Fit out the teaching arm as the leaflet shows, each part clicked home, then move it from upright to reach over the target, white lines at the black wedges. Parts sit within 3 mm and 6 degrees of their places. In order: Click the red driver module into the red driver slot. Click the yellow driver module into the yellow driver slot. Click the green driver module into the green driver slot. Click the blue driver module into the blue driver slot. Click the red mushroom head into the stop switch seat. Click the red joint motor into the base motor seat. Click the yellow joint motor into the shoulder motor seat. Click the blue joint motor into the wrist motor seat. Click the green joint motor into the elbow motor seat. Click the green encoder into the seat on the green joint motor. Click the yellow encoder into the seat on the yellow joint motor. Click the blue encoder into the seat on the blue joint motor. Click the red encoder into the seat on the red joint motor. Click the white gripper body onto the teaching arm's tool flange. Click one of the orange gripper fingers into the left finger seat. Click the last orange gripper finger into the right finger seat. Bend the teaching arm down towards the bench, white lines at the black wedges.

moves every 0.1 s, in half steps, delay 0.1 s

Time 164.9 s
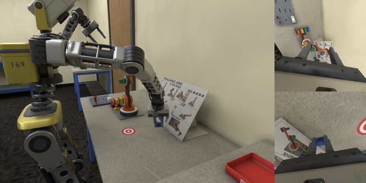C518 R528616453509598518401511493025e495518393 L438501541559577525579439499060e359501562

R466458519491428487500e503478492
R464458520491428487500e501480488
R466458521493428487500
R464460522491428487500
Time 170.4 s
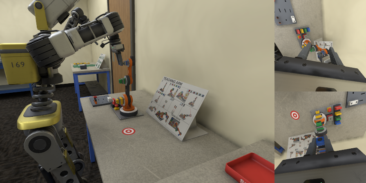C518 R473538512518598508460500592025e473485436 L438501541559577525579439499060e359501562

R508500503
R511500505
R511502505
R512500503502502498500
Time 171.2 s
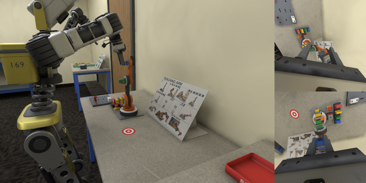C518 R475538513518598508460500592025e472485437 L437501541559576526579439499060e359501562

R531496505503504494500
hold
hold
R512498503502500498500
R496500500500500500500
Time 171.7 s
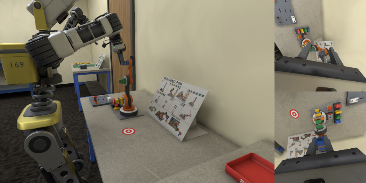C518 R475538513519598508460500592025e473485437 L437500541559576526579439499060e359501562

R494500499
R494500499
R494500499498498502500
hold
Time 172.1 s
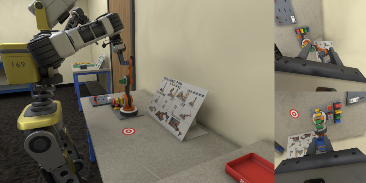C518 R475538513519598508460500592025e473485437 L438501541559577525579439499060e359501563

hold
R500500500500500500500
hold
hold
hold
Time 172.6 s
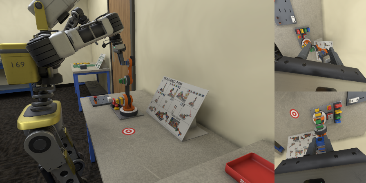C518 R475538513519598508460500592025e472485437 L438501541559577525579439499060e359501562

R498500500500500500519 L500500500500500500484
hold
hold
hold
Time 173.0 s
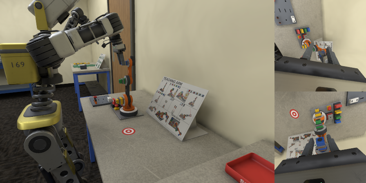C518 R475538513519598508460500592044e472485437 L438501541559577525579439499044e359501562

R500500498 L500502500
R488496483 L491522511494492499500
R474492462500500502500 L482550524486482497500
R471482434 L473572537478472496500
R483474411 L468586543473466495500
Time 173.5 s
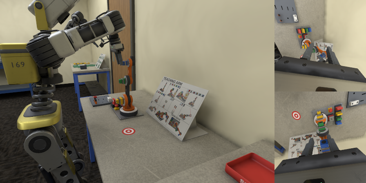C518 R471536505518598508460500592044e476482430 L434510546557578525578439514044e350507560

R493472410 L466592546471464495500
R496476422498500500500 L464594546471464495500
R497486450 L465594548474464497500e429536451
L467594548474462497500e441532454
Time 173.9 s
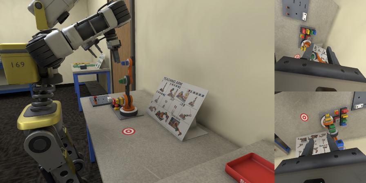C518 R470531489519598508460500592044e482477416 L427530556554581523567442547044e332516550

L467594548474462497500
L465594550474462497500
L467594548476462496500
L467594548476462496500e475508472
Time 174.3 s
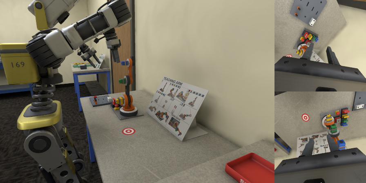C518 R470531489518598508460500592044e482477416 L420551566550584522548453574044e323519541

L467594548476460496500e484510479
L467592548476460496500e491508487
L467592548476460496500e495504494
L465594548478460498500e502504502
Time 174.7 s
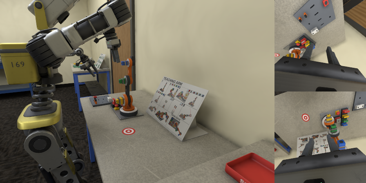C518 R470531489518598508460500592044e482477416 L413571576546586520522467592044e321521538

L465594548478460498500e507504507
L467592548478460498500e511504513
L467592548480460498500e518506518
L466592546480460498500e524508524
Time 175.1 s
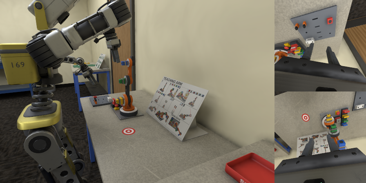C518 R470531489518598508460500592044e482477416 L405592587542589518493483598044e323522541

L468594545480460498500e531508529
L472594545480460498500e544492542
R500500500 L482586538484466500500e560474554
L491572529488476499500e574462561
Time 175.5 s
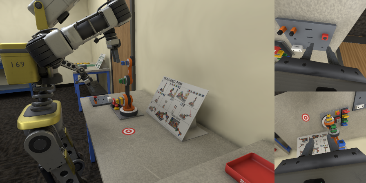C518 R470531489518598508460500592044e482477416 L400612596538591516465498594044e333520550

L498544516494488501500e558472542
L499516508e526490516
Le504496504
L500500500
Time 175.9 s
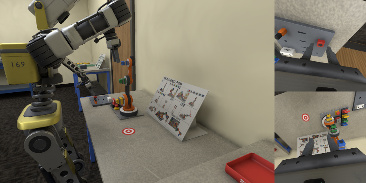C518 R470531489518598508460500592044e482477416 L399617598537591516460500592044e341516555

L502502498500500500500
hold
hold
L504514502e525492514
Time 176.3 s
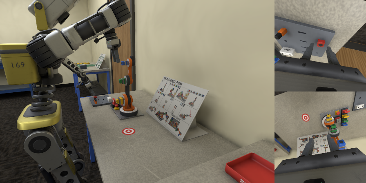C518 R470531489518598508460500592044e482477416 L399618598537591516460500592044e341516556

L509526505
L511528507
L509524505
L504514504
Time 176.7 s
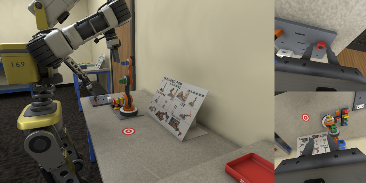C518 R470531489518598508460500592044e482477416 L401623599537591516460500592044e351514560

hold
hold
hold
L500500500500498500460
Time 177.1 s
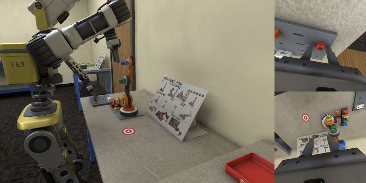C518 R470531489518598508460500592044e482477416 L402624600537591516460500592044e352515561

L500500500500498500460
L500500500500500500471
hold
hold
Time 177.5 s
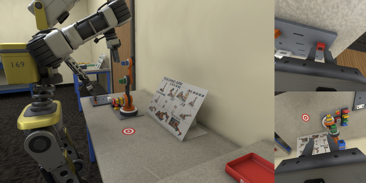C518 R470531489518598508460500592044e482477416 L402624600537591516460500591025e352515561

hold
L500492498
L500476498
L509462491500506500500
L526454479500516504500e469492489
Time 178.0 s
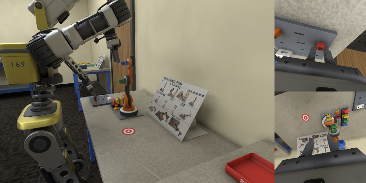C518 R470531489518598508460500592044e482477416 L402620599537591516460500592025e346514558

Re498498500 L545452465501528508500e487488495
L559456450501538510500
L570462439501546510500
L578462438499548508500
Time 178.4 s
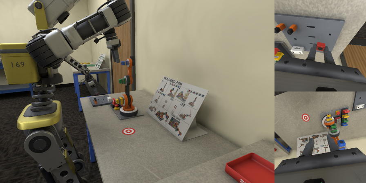C518 R470531489518598508460500592044e482476416 L412611590534594509482498598025e346513558

L578468436499550506500
L576472434498550504500
L576474434496548504500
L578476434496548504500
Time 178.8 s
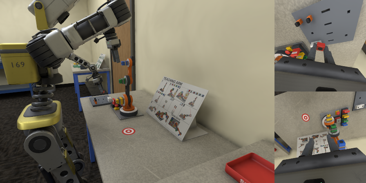C518 R470531489518598508460500592044e482476416 L428604577531595496519498598025e355513562

L580480434496550502500
L578484434496550500500
L578488434496548498500
L580492432496548496500e585500508
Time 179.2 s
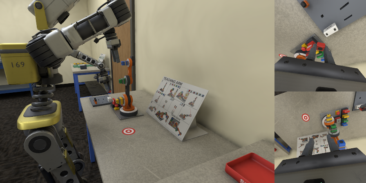C518 R470531489518598508460500592044e482476416 L445600563525595483553501585025e370515565

L580496432493548495500
L580498434493548493500
L576502434493546493500
L576504436493544493500
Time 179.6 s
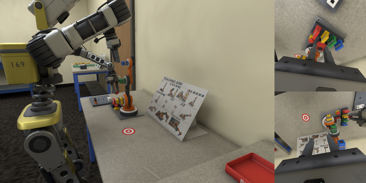C518 R470531489518598508460500592044e482476416 L463599548520593470580502560025e389516564

L563514448495536492500
L541528466497522494500
L519526484498510496500
L506514495
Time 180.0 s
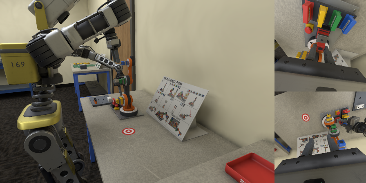C518 R470531489518598508460500592044e482476416 L474603538516591463591500541025e401521561

hold
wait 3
L500500500
L500504500502500500500
L500508502
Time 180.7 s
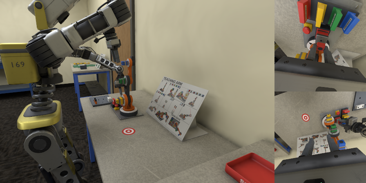C518 R470531489518598508460500592044e482476416 L474604538517591463592500540025e401522561

L500510502
L500512500
L500512500
L500512500
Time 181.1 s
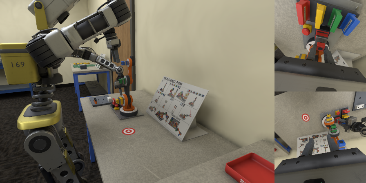C518 R470531489518598508460500592044e482476416 L474606538517592463592499540025e401523560

L500510500
L498510500
L498510500
L498510500502502502500
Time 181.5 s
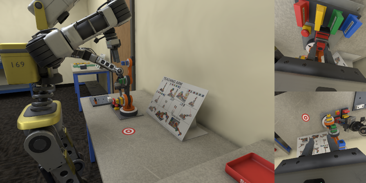C518 R470531489518598508460500592044e482476416 L474609538517591463592499540025e402524560

L496512498
L494516499
L492520499500500502500
L490524499500500504500
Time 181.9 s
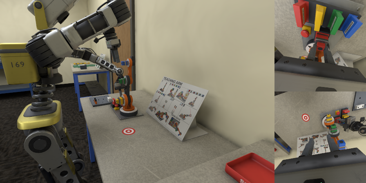C518 R469531489519598508460500592044e482476416 L474609538517592464592499540025e402524560

L488528499
L488528497
L486530497
hold
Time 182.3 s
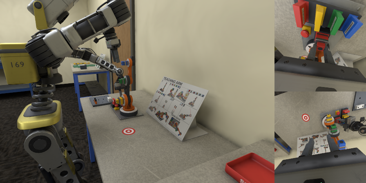C518 R469531489519598508460500592044e482476416 L474609538517592464592499540025e402524560

hold
L494512499500500502500
L502496500500500500500
L504492500
hold
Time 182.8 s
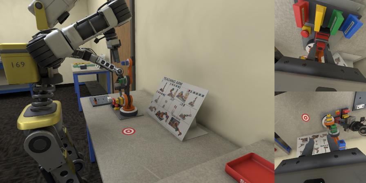C518 R470531489518598508460500592044e482477416 L474609538516592463592500540025e402524560

hold
hold
L500500500500500500500
hold
hold
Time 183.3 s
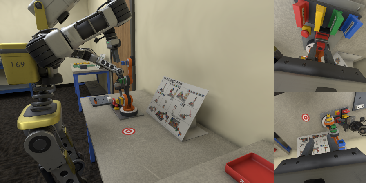C518 R470531489518598508460500592044e482476416 L474609538516592463592500540025e402524560

hold
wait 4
L500500500500500500519
hold
hold
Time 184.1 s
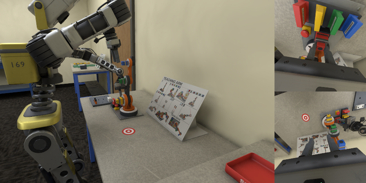C518 R470531489518598508460500592044e482476416 L474609538516592463592500540044e402524560

L491490511500500498500
L481472528
L463464550498500498500
L442470568496500498500
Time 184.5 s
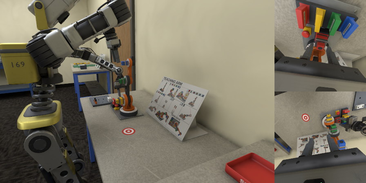C518 R470531489518598508460500592044e482476416 L472605542517591463592498540044e396521562

L428482581494500499500
L422492584492500499500
L422504586494500499500
L424516584494500499500
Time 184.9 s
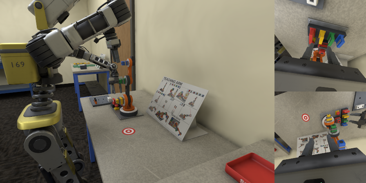C518 R470531489518598508460500592044e482476416 L456601559519589459592499540044e382520565

L426528582494500499500
L427536580494500499500
L442542560496500498500
L463546534
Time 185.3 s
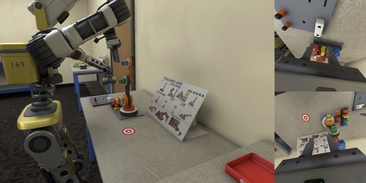C518 R470531489518598508460500592044e482476416 L440607577520587455592500540044e379525564

L483536512500500500500
hold
L500504500500500500500
hold
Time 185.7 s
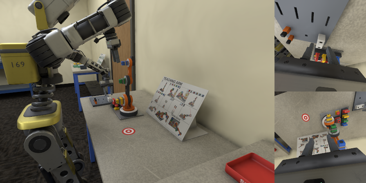C518 R470531489518598508460500592044e482476416 L437613579520587454592500540044e381527563

L500500500
hold
L502508496
L505524487
L506532483
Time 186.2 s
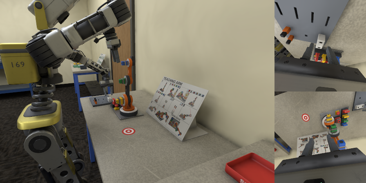C518 R470531489518598508460500592044e482476416 L437615579520587454592500540044e382528563

L507532485
L507528485
L507522487
L503514494
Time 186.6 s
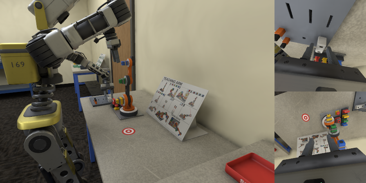C518 R470531489518598508460500592044e482476416 L439621575520587454592500540044e384531562

L502506498
hold
hold
L500500500500500502460
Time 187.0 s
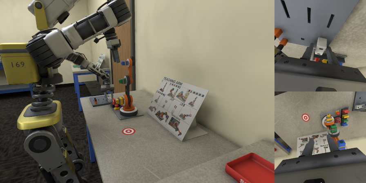C518 R470531489518598508460500592044e482476416 L439622575520587454592500540044e384532562

L500500500500500502460
L500500500500500500471
hold
hold
hold
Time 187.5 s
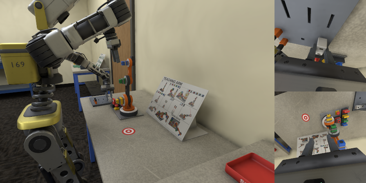C518 R470531489518598508460500592044e482476416 L439622575520587454592500540026e384532562

hold
L500490500
L500474500
L504452496
L509432489
L520412480e471450511
